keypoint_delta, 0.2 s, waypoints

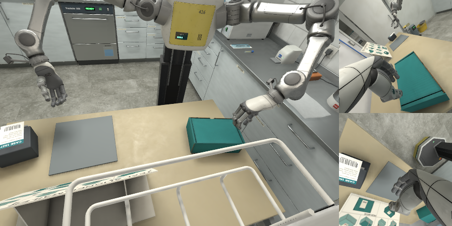R -405 517 510, 40 27 -87, 20 91 37, 25, tips 15 30 134, 25 71 135, 7 71 136, -11 72 131. L 369 525 485, -6 99 -10, 97 8 22, 30, tips 15 -27 135, 25 -73 136, 6 -74 136, -12 -74 132. Base. Camera 686, 9 72 69, 99 -12 0

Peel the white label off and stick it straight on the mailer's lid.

R324515485527512516497508504t500500500i500500500m500500500r500500500 L492504489511497503518504512t500500500 B500500500
